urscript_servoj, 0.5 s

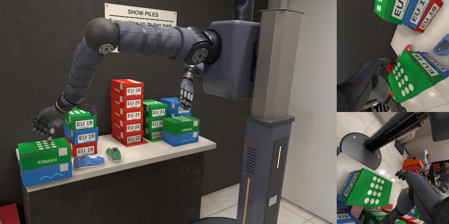R joints 60 33 -69 98 100 -82 -109, 442 -43 208, 25 33 -91, -92 36 -12, 96, tips 15 -26 115, 21 119 116, 4 119 117, -12 120 113, -28 113 96. L joints 36 96 -75 99 26 -32 41, 391 660 156, -9 56 -82, -100 -1 10, 96, tips 15 25 116, 21 -119 116, 4 -119 118, -12 -120 114, -28 -116 93. Torso joints 653. Base. Camera -664 855 508, 78 -57 -23, -58 -81 4
servoj([1.0449, 0.5757, -1.2039, 1.7182, 1.7422, -1.4322, -1.8966]) # right
rq_move(0) # right
set_thumb([0.015, -0.026, 0.115]) # right
set_index([0.021, 0.119, 0.116]) # right
set_middle([0.004, 0.119, 0.117]) # right
set_ring([-0.012, 0.120, 0.113]) # right
set_little([-0.028, 0.113, 0.096]) # right
servoj([0.6280, 1.6837, -1.3081, 1.7205, 0.4555, -0.5664, 0.7127]) # left
rq_move(0) # left
set_thumb([0.015, 0.025, 0.116]) # left
set_index([0.021, -0.119, 0.116]) # left
set_middle([0.004, -0.119, 0.118]) # left
set_ring([-0.012, -0.120, 0.114]) # left
set_little([-0.028, -0.116, 0.093]) # left
set_torso([0.653])
set_base([0.000, 0.000, 0.0000])

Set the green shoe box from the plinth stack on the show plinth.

servoj([1.0167, 0.5451, -1.2417, 1.6785, 1.7779, -1.5542, -2.1514]) # right
set_index([0.021, 0.118, 0.116]) # right
set_little([-0.028, 0.115, 0.094]) # right
set_middle([0.004, -0.120, 0.118]) # left
set_ring([-0.012, -0.119, 0.114]) # left
set_little([-0.028, -0.117, 0.093]) # left
